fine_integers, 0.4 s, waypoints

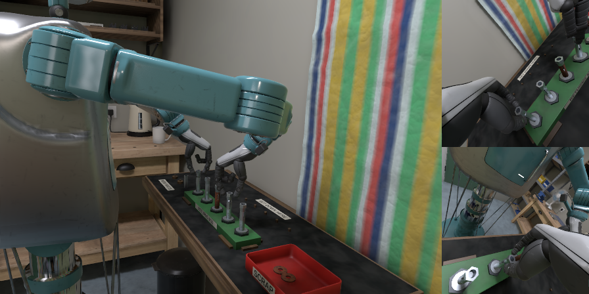R 431 -65 118, 1 0 -100, -63 78 -1, 12, tips 15 27 124, 15 66 126, 7 43 74. L 432 160 115, 0 0 -100, -98 22 0, 12, tips 15 -28 124, 16 -66 125, 6 -44 74. Base. Camera 37 -815 422, 43 88 -21, 90 -43 4
43124,-6525,11750,-10419,29562,-44,1249,1467,2716,12449,1482,6623,12591,666,4307,7366,43228,16003,11521,19587,-24511,-32,1182,1546,-2798,12417,1554,-6606,12530,629,-4353,7355,0,0,0

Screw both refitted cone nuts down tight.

43048,-6513,11747,-18538,25353,-70,1244,1456,2712,12445,1470,6597,12584,642,4295,7326,43267,16039,11592,25813,-17980,-8,1229,1559,-2776,12420,1546,-6581,12523,623,-4367,7383,-2,10,0
